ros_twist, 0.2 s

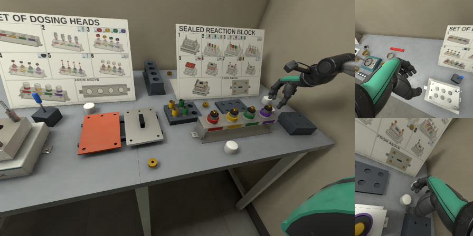R 453 -650 70, 0 1 -100, 87 -49 -1, 49, tips 15 15 125, 24 78 125, 6 79 125, -10 40 66, -21 39 59. L 616 380 336, -5 -36 -93, -84 -48 23, 44, tips 15 -17 124, 21 -76 125, 4 -76 125, -12 -76 122, -28 -78 110. Base. Head -26 30. Camera 182 -40 390, 64 -38 -67, -43 -90 10

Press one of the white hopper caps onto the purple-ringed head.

right_twist: {linear: {x: 0.005, y: -0.009, z: -0.060}, angular: {x: 0.02, y: -0.01, z: -0.18}}
right_gripper: {position: 0.049}
right_thumb: {thumb_x: 0.000, thumb_y: 0.000, thumb_z: 0.000}
right_index: {index_x: 0.000, index_y: 0.000, index_z: 0.000}
right_middle: {middle_x: 0.000, middle_y: 0.000, middle_z: 0.000}
right_ring: {ring_x: 0.000, ring_y: 0.000, ring_z: 0.000}
right_little: {little_x: 0.000, little_y: 0.000, little_z: 0.000}
left_twist: {linear: {x: 0.000, y: 0.000, z: 0.000}, angular: {x: 0.00, y: 0.00, z: 0.00}}
left_gripper: {position: 0.044}
left_thumb: {thumb_x: 0.000, thumb_y: 0.000, thumb_z: 0.000}
left_index: {index_x: 0.000, index_y: 0.000, index_z: 0.000}
left_middle: {middle_x: 0.000, middle_y: 0.000, middle_z: 0.000}
left_ring: {ring_x: 0.000, ring_y: 0.000, ring_z: 0.000}
left_little: {little_x: 0.000, little_y: 0.000, little_z: 0.000}
cmd_vel: {linear: {x: 0.000, y: 0.000}, angular: {z: 0.00}}
head: {pan: 0.00, tilt: 0.00}
